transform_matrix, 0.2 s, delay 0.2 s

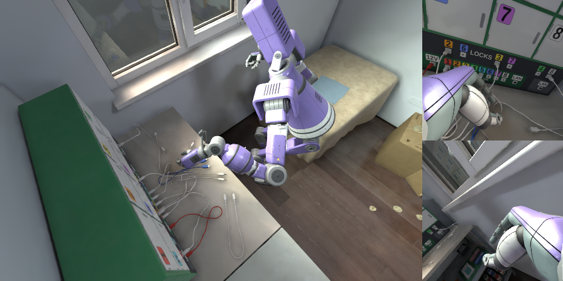R 278 -281 127, 22 91 -36, 97 -24 0, 13, tips 15 27 124, 15 66 125, 6 44 74, -10 41 66. L 483 474 131, 71 -27 -65, -35 -94 1, 12, tips 15 -28 125, 15 -66 125, 7 -44 74, -10 -40 66. Base. Camera 135 865 1006, 22 -50 -84, -95 -29 -7
right matrix: 0.088 0.970 0.225 0.278 0.346 -0.241 0.907 -0.281 0.934 -0.002 -0.357 0.127; gripper: 0.013; thumb: 0.015 0.027 0.124; index: 0.015 0.066 0.125; middle: 0.006 0.044 0.074; ring: -0.010 0.041 0.066
left matrix: 0.607 -0.355 0.711 0.483 -0.226 -0.935 -0.273 0.474 0.762 0.005 -0.648 0.131; gripper: 0.012; thumb: 0.015 -0.028 0.125; index: 0.015 -0.066 0.125; middle: 0.007 -0.044 0.074; ring: -0.010 -0.040 0.066
base: 0.000 0.000 0.000

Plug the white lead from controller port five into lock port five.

right matrix: 0.088 0.970 0.225 0.278 0.346 -0.241 0.907 -0.282 0.934 -0.002 -0.356 0.127; gripper: 0.012; index: 0.015 0.067 0.125; middle: 0.006 0.043 0.074
left matrix: 0.520 -0.587 0.620 0.566 -0.376 -0.810 -0.450 0.423 0.767 0.001 -0.642 0.120; index: 0.015 -0.066 0.126; ring: -0.010 -0.040 0.067
